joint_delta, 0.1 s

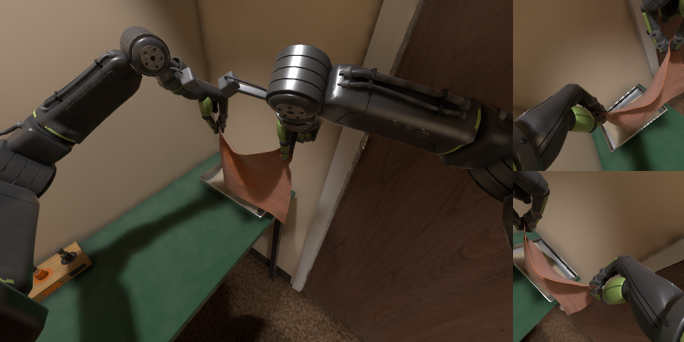R joints 101 14 -77 103 61 -106 93, 479 14 292, 8 4 -100, 98 -19 7, 0, tips 15 38 126, 25 50 125, 8 50 127, -10 43 56, -22 42 51. L joints 86 48 -60 93 83 -78 7, 554 199 289, 5 -2 -100, -81 59 -5, 0, tips 16 -42 125, 24 -51 126, 6 -45 124, -10 -43 56, -22 -42 50. Torso joints 390. Base. Head 10 42. Camera 106 16 566, 73 13 -67, 18 -98 0

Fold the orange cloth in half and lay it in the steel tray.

R535473460466528520539500t501517494i498494498m498490495r500500500l501499500 L498501506462521501441500t500487495i498507497m499503498r500500500l500500500 B500500500 E501500
